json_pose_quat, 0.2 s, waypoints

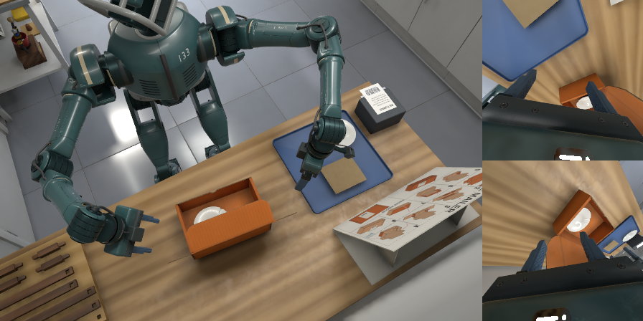R 572 -185 198, 0 42 -91, -80 55 26, 65. L 531 275 137, 0 -22 -98, 77 -62 14, 97. Base. Camera 910 -34 1121, -44 14 -89, 36 93 -3
{"right": {"position": [0.572, -0.185, 0.198], "rotation": [0.097, -0.434, 0.875, 0.194], "gripper": 0.065}, "left": {"position": [0.531, 0.275, 0.137], "rotation": [0.101, 0.899, 0.424, -0.046], "gripper": 0.097}, "base": [0.000, 0.000, 0.000]}

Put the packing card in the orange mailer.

{"right": {"position": [0.572, -0.185, 0.197]}, "left": {"position": [0.533, 0.328, 0.132], "rotation": [0.071, 0.852, 0.518, -0.041], "gripper": 0.110}}
